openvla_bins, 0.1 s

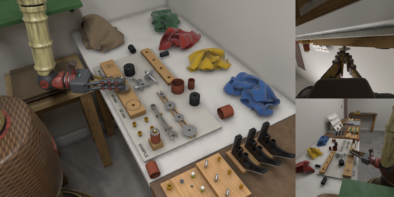R -103 -61 985, 100 4 -6, 7 -70 71, 6. Base. Camera 705, -7 -72 -69

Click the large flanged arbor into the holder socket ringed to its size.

128 129 129 128 128 128 0 128 128 128
